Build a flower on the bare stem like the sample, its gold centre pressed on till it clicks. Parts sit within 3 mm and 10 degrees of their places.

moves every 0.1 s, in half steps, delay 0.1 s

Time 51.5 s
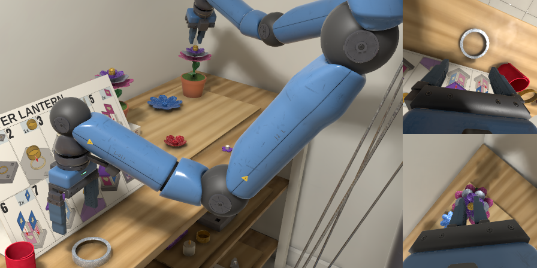C527 R502630680486590542595500531013e558591593 L445663457500600500458500409094e519630441

hold
hold
R502506498
R500512500
R500508500
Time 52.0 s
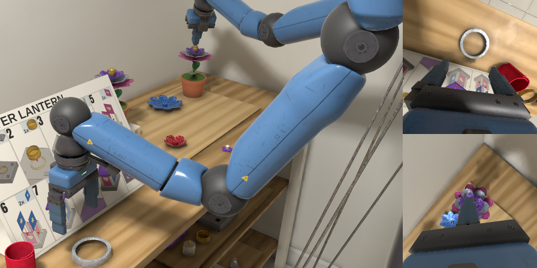C527 R502631680486590542595500531000e559592593 L445663457500600500458500409094e519630441

hold
hold
hold
hold
R500512500
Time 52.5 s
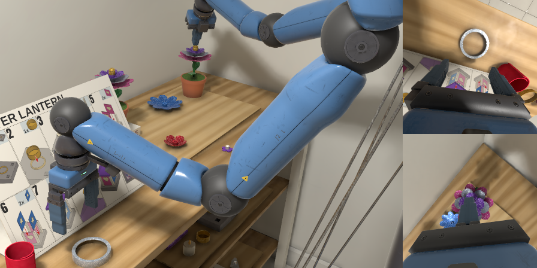C527 R502631680486590542595500531000e559592593 L445663457500600500458500409094e519630441

R500520502
R500528502
R500536502
R499544504
R499548504
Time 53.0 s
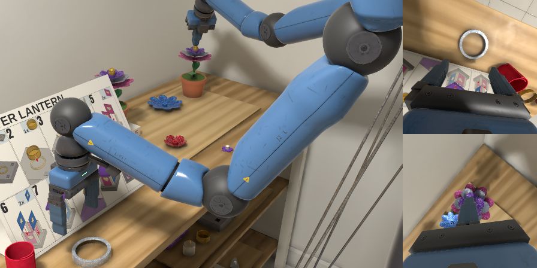C527 R502631680486589544595500531000e559592593 L445663456500600500458500409094e519630441

R499550504
R499548504
R498540502
R500528502
R500516502
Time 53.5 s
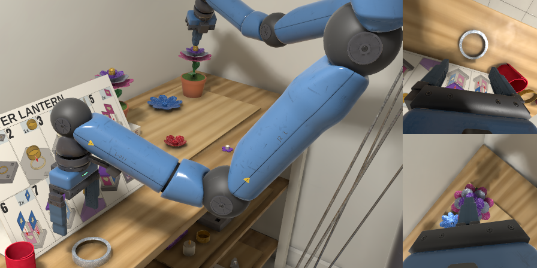C527 R502631680486589544595500531000e559592593 L445663456500600500458500409094e519630441

R500506500
R500504500
hold
hold
R503484491
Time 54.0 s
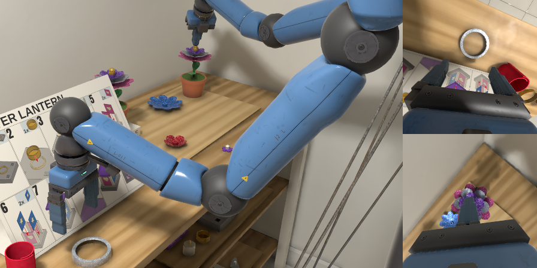C527 R502631680486590542595500531000e559592593 L445663457500600500458500409094e519630441

R507466481498500500540
R511456461500500500540
R520458440500500500540
R527462424500500500540
R528466420500500500540
